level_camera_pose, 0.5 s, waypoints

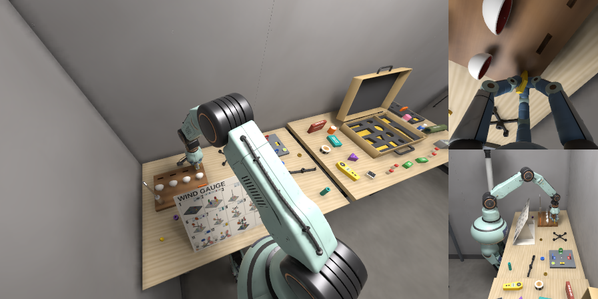R -156 720 462, 0 100 0, -32 0 95, 2, tips 0 -11 147, 6 6 146, -6 6 145. Base. Camera 771, 0 78 62, 100 0 0
R461680366500600500468500595002t500500500i500500500m500500500 B500500500

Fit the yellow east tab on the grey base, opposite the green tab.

R463672366500600500470500595000t500514492i487490491m512490492
